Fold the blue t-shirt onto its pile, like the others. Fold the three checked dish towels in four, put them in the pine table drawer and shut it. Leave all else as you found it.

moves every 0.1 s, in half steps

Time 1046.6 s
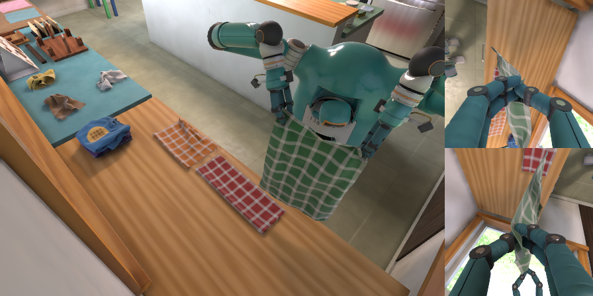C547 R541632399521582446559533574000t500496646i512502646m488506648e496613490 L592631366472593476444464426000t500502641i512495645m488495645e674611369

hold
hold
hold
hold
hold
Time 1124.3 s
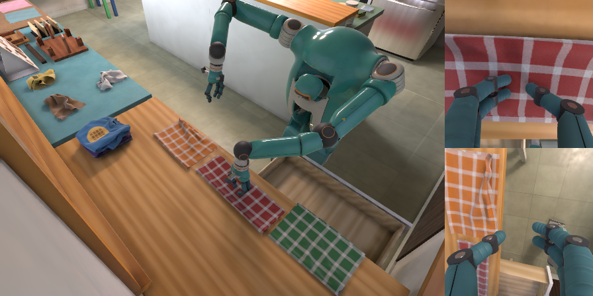C547 R486703520489599489559515580039t500472646i512528647m488528647e509626596 L515742411496600497434500575022t500519644i512480646m488480646e590672422

L500506500t500502502i500500501m500501501
L500506500t500495499i500504499m500505499
L500504500t500501502i500501501m500501501
L499506501t500495498i500505499m500504499
Lt500486494i500511496m500511496
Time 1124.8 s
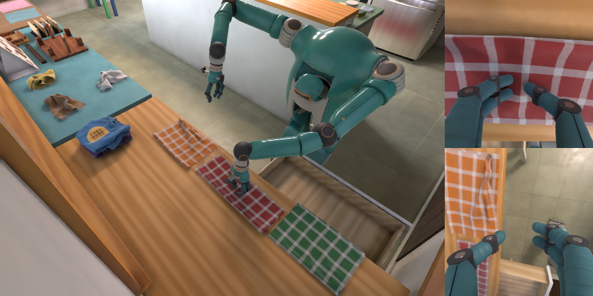C547 R486703520489599489559515580039t500472646i512528647m488528647e509626596 L515743411496600497434500575013t500515644i512485646m488485645e590672423

Lt500482492i500514495m500514496
L500506500t500490496i500508497m500508498
Lt500498500i500503500m500502500
Lt500501502i500500501m500500501
L500506500t500503502i500499501m500499501
Lt500503502i500498501m500498502
Lt500503502
Li500498501m500497502
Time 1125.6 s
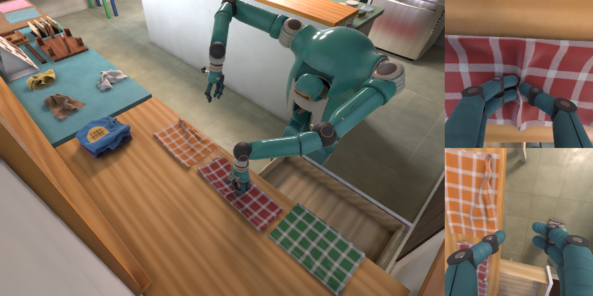C547 R486703520489599489559515580039t500472646i512528647m488528647e509626596 L515743411496600497434500575002t500509643i512490645m488490644e590673423

L500508500t500504502i500497502
Lt500502501i500498501
Lt500497499i500503499m500501500
L501506499t500492497i500507498m500505499
Lt500492497
Lt500486492i500512495m500511496
Lt500480489i500516493m500515494
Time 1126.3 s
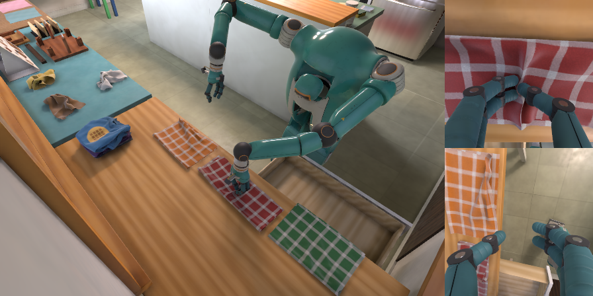C547 R486703520489599489559515580039t500472646i512528647m488528647e509626596 L515743411496600497434500575000t500506643i512491645m488492644e590673423

Lt500479487i500518491m500516492
Lt500479487
Lt500479487m500516492
L501506501i500518491
L501508501
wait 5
L500502500
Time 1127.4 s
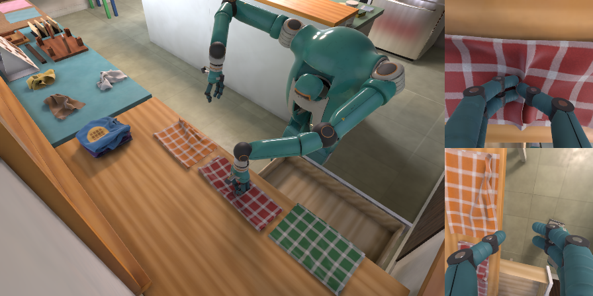C547 R486703520489599489559515580039t500472646i512528647m488528647e509626596 L515744411496600496434500575000t500505642i512491644m488493643e590673423

L501498501501500499500
L500494503
L499488501501500499500
L500484500
L501482501501500499500
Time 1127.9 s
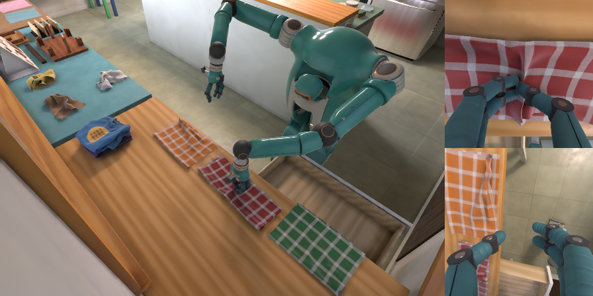C547 R486702520489599489559515580039t500472646i512528647m488528647e509626596 L515741411497600497434500575000t500505642i512491644m488493643e590672422

L503482500
L501480501
L501478501
L501476501
L501472501
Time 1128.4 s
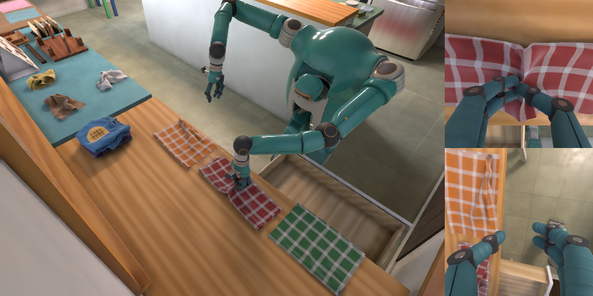C547 R486703520489599489559515580039t500472646i512528647m488528647e509626596 L515734412498600498434500575000t500505642i512491644m488493643e590669420

L501470501
L501468501
L503470503
L503482503
hold
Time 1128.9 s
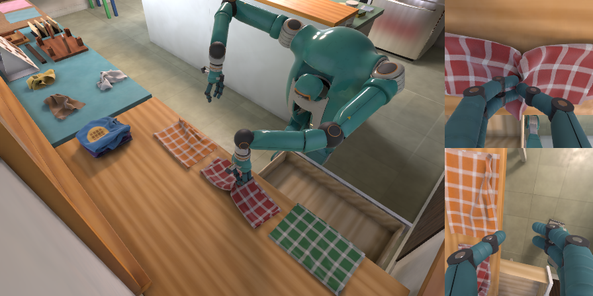C547 R486703520489599489559515580039t500472646i512528647m488528647e509626596 L516727412498600498434500575000t500505642i512491644m488493643e591667417

L500500500
hold
hold
hold
L499512499
L499524499
